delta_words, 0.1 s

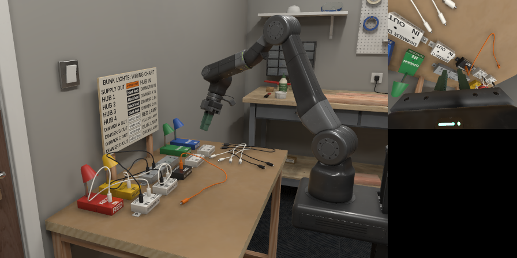R 43 395 1437, -33 92 -22, 36 -9 -93, 24. Base. Camera 567, 0 27 96, 100 1 0

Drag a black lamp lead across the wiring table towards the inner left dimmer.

R right 52 down 2 away 27 tipaway 1 cw 7 tipright 4 open 10 B500500500
